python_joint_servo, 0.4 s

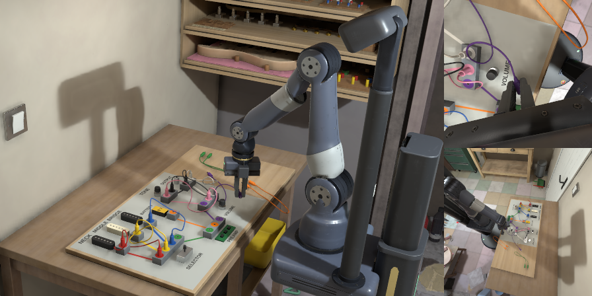R joints 9 18 117 0 45 50, 356 -49 88, 0 -1 -100, -86 -51 0, 11. Torso joints 508. Base. Camera -272 1505 1035, 37 -82 -43, -90 -43 5
arm.servo_j([0.163, 0.307, 2.044, -0.008, 0.789, 0.877])
arm.gripper.move(0.011)
torso.move(0.508)
base.move(0.000, 0.000, 0.000)

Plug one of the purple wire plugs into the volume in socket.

arm.servo_j([0.162, 0.437, 2.084, -0.008, 0.617, 0.879])
arm.gripper.move(0.000)
